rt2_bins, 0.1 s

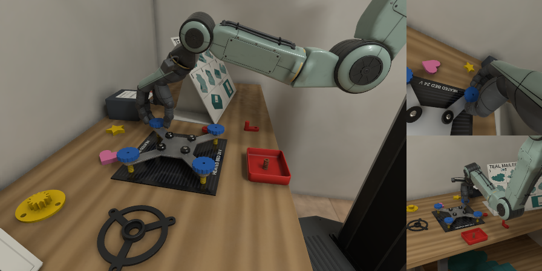R 641 -201 60, 0 0 -100, 76 -65 0, 45, tips 20 24 149, 31 88 150, 8 88 150, -13 48 80. Camera 611 375 317, -16 -86 -48, -99 17 2

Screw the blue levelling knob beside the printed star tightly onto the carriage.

0 128 128 128 127 128 122 194 128 130 128 128 127 128 128 126 128 128 128 128
